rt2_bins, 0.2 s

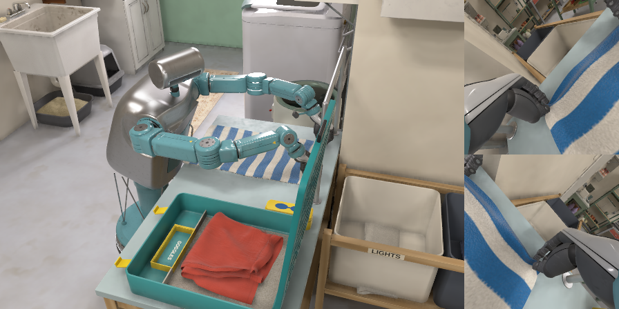R 788 -133 819, -4 -1 -100, 98 17 -4, 0, tips 16 39 124, 22 55 126, 3 50 124. L 790 135 816, -4 0 -100, -98 17 4, 0, tips 18 -44 122, 23 -59 126, 5 -52 123. Base. Camera 980 -1494 1893, -28 77 -57, 95 32 -4

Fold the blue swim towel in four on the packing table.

0 129 128 133 128 129 128 255 128 128 128 128 128 128 128 128 128 129 128 133 129 130 128 255 128 128 128 128 128 128 128 128 128 128 128 128
